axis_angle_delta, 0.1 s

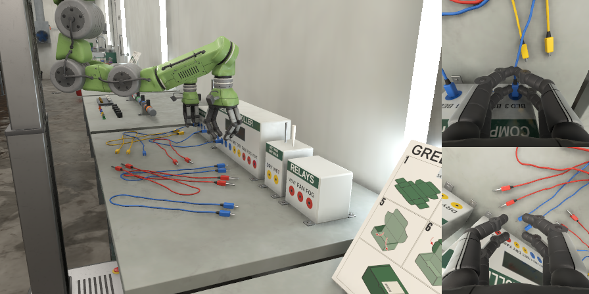R 468 -374 145, 0 0 -100, -67 74 0, 22, tips 18 -19 147, 18 19 147, -18 19 147, -18 -19 147. L 527 180 53, 1 0 -100, 3 100 0, 0, tips 18 2 146, 18 -7 148, -18 -11 146, -18 11 146. Base. Camera 47 -1462 454, 34 90 -29, 93 -36 0

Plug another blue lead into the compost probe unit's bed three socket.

right position: -1.2 -2.7 -1.1; rotation: 0.04 -0.06 -1.00 6.0; gripper: 3.0; thumb: 0.0 -0.4 0.0; index: 0.0 0.4 0.0; middle: 0.0 0.4 0.0; ring: 0.0 -0.4 0.0
left position: 0.1 0.0 0.0; rotation: -0.13 -0.99 -0.04 0.2; thumb: 0.0 -2.5 -1.9; index: 0.0 4.0 -3.2; middle: 0.0 3.7 -2.6; ring: 0.0 -3.8 -2.6
base: 0.0 0.0 0.0
